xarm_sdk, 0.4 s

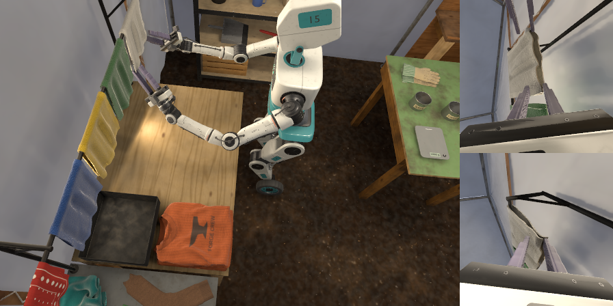R 772 -38 1233, 58 50 64, 72 5 -70, 38. L 763 171 1221, 64 -43 63, 72 4 -70, 36. Base. Camera 293 1076 2304, 1 -46 -89, -99 -13 6
right.set_servo_cartesian([771.6, -37.6, 1233.0, -47.6, -19.6, -66.2])
right.set_gripper_position(251)
left.set_servo_cartesian([763.1, 171.4, 1220.6, -47.7, 19.8, -107.0])
left.set_gripper_position(238)
base.move(0.0, 0.0, 0.0)

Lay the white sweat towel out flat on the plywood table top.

right.set_servo_cartesian([779.4, -32.7, 1246.9, -47.7, -19.5, -66.2])
left.set_servo_cartesian([771.6, 167.4, 1234.8, -47.6, 19.8, -106.9])
base.move(-0.1, 0.0, 0.0)
